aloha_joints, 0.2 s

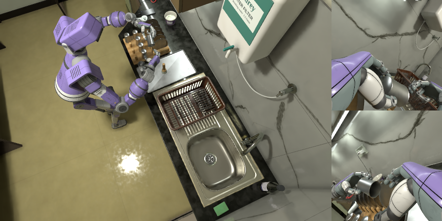R joints 44 26 -4 111 77 -63 37, 514 -77 1063, -6 93 -37, 99 10 9, 68, tips 15 5 125, 24 89 125, 7 89 126, -10 40 66. L joints 66 42 -37 95 106 -40 22, 565 55 1075, -13 -93 -35, -97 20 -17, 40, tips 15 -17 124, 24 -72 126, 6 -73 126, -10 -42 56. Torso joints 448. Base. Camera 288 -969 2293, 12 33 -94, 92 -39 -2
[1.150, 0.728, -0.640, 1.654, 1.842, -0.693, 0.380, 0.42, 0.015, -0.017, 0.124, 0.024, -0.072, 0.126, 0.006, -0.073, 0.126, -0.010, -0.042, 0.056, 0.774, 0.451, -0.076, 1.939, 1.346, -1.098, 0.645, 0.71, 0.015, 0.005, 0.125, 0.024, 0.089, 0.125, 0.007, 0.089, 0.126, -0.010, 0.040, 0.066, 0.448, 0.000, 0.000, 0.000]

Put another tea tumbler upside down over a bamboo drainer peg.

[1.167, 0.779, -0.635, 1.674, 1.838, -0.790, 0.275, 0.26, 0.016, -0.033, 0.122, 0.023, -0.064, 0.124, 0.006, -0.064, 0.124, -0.010, -0.042, 0.056, 0.776, 0.502, -0.123, 2.001, 1.297, -1.143, 0.615, 0.72, 0.015, 0.005, 0.125, 0.024, 0.089, 0.125, 0.007, 0.089, 0.126, -0.010, 0.041, 0.065, 0.448, 0.000, 0.000, 0.000]
